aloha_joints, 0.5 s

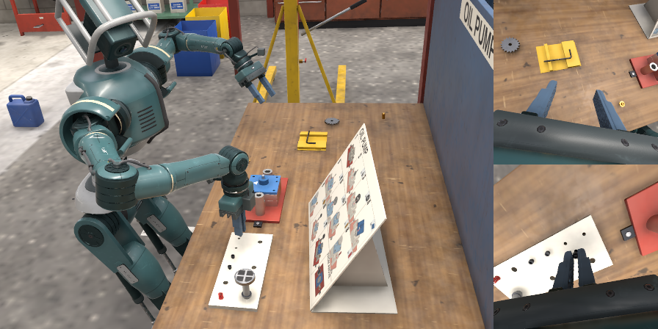R joints 98 59 -108 112 -91 78 -112, 418 -263 922, 0 0 -100, 27 96 0, 9. L joints 88 99 -85 130 -92 53 7, 409 347 1034, 58 -27 -77, -42 -91 0, 59. Torso joints 400. Base. Camera 680 -1291 1743, -19 84 -51, 98 17 -8
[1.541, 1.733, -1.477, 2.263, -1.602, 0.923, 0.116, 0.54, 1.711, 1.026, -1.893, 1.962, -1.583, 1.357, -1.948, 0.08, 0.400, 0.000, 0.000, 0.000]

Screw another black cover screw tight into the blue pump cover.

[1.540, 1.733, -1.478, 2.263, -1.602, 0.921, 0.115, 0.54, 1.724, 0.715, -1.809, 1.720, -1.476, 1.423, -2.264, 0.00, 0.401, 0.000, 0.000, 0.000]
